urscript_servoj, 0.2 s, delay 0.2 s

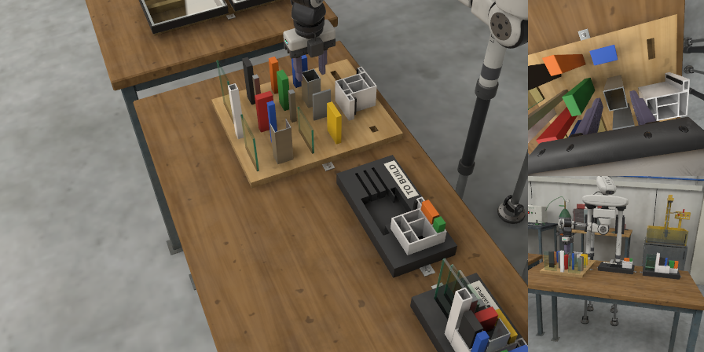R joints 90 93 -81 113 96 -98 -59, 618 -248 93, 0 0 -100, -99 12 0, 49. Torso joints 621. Base. Camera 1192 811 1071, -25 -62 -74, -89 45 -8
servoj([1.5636, 1.6170, -1.4057, 1.9680, 1.6737, -1.7048, -1.0307])
rq_move(142)
set_torso([0.621])
set_base([0.000, 0.000, 0.0000])

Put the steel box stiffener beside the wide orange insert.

servoj([1.5678, 1.6034, -1.4369, 1.9763, 1.6489, -1.6801, -1.0305])
set_torso([0.623])
